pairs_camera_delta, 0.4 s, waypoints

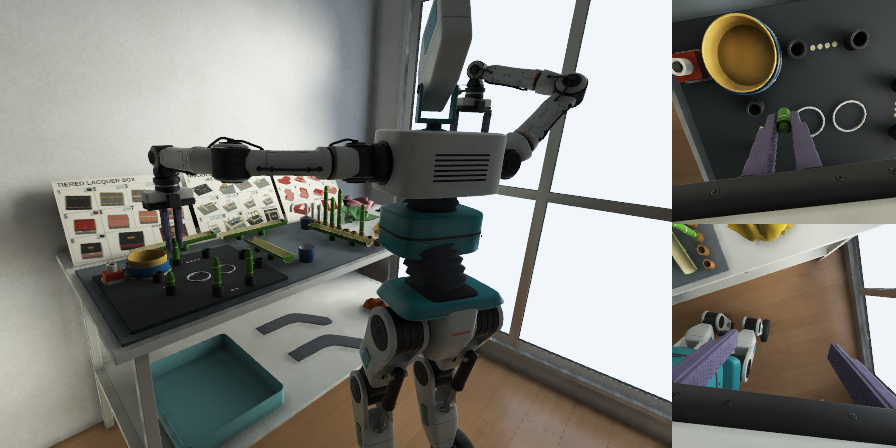R 496 -298 1291, -3 96 28, 94 -7 34, 128. L -480 62 1016, -2 96 29, 71 -19 68, 19. Base. Camera 1285, 3 -96 -28

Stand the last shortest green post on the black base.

R: position x=+0 y=+0 z=+0 | L: position x=-40 y=+27 z=-26 rotation rx=-0.3 ry=-0.1 rz=+0.6 grip=-19
